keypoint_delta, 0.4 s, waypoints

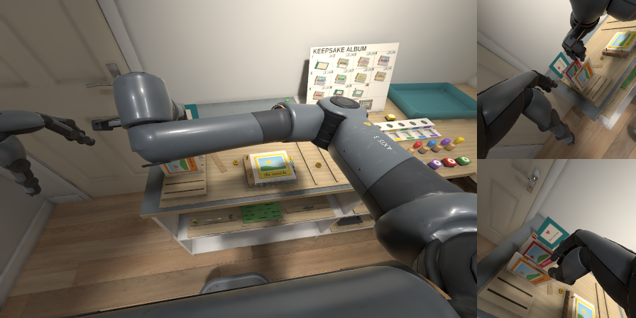R -173 346 348, 0 100 6, -13 -6 99, 13, tips 17 32 123, 25 62 125, 6 62 125, -13 40 66. L -336 266 203, -1 100 0, -21 0 -98, 96, tips 17 13 122, 29 -106 123, 6 -107 125, -18 -107 121. Base. Head -8 52. Camera 573, 0 79 62, 100 0 0

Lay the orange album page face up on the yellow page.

R487511496498500495497499504t500499500i500500501m500500500r500500500 L500500500t500500500i500500500m500500500r500500500 B500500500
